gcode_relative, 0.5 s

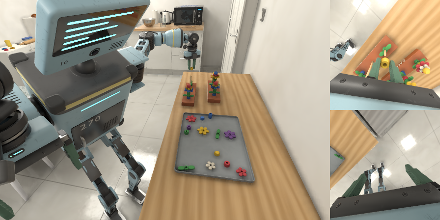R 420 -269 1145, 0 0 -100, 0 -100 0, 110. L 91 770 962, 1 0 -100, 53 85 0, 25. Base. Camera 712 -247 1429, -54 61 -58, 77 64 -5

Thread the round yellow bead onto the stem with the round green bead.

T2 G91 G1 X0.5 Y0.4 Z-49.8 A0.0 B0.0 C0.0 S24.3
